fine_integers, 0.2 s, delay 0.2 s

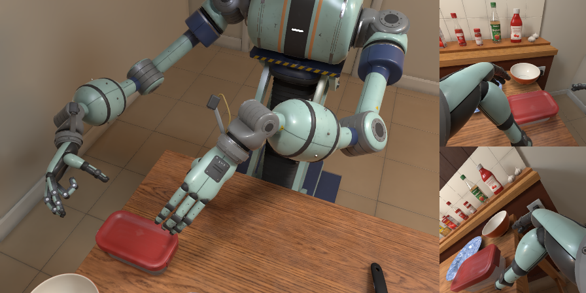R 742 -304 87, 29 90 -33, 94 -32 -5, 96, tips 15 -11 123, 24 105 124, 6 106 125, -10 40 66. L 722 -68 174, 10 -55 -83, -99 -6 -9, 96, tips 15 20 119, 21 -113 120, 4 -114 121, -13 -114 117. Camera 1111 190 778, -65 -28 -71, -40 92 0
74199,-30418,8658,-17371,-11929,-11866,9600,1498,-1127,12300,2403,10536,12436,609,10550,12531,-1030,3997,6589,72167,-6831,17391,19482,-18907,6815,9600,1505,1964,11891,2110,-11307,12008,394,-11386,12104,-1254,-11423,11732

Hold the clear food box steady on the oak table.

77067,-28522,6567,-17060,-12143,-11381,9600,1492,-1200,12307,2409,10541,12434,611,10531,12533,-1030,3998,6579,74277,-11831,12609,19156,-19531,5527,9600,1498,1993,11879,2098,-11302,12032,397,-11406,12100,-1264,-11473,11694
